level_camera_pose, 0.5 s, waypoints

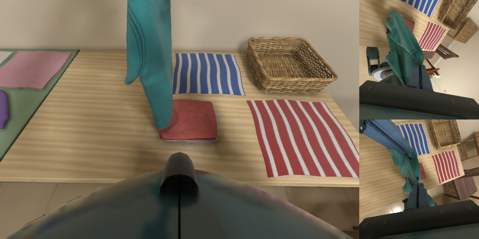R -56 32 263, 35 89 29, 94 -33 -11, 2. L -60 30 363, 57 78 -27, 82 -54 18, 4. Base. Head 0 52. Camera 429, 0 79 62, 100 0 0
R486508316535589529594467489002 L485508341557578473582446518004 B500500500 E500500

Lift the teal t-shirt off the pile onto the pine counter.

R486508316535589529594467489006 L485508341557578474582446518000 E501500
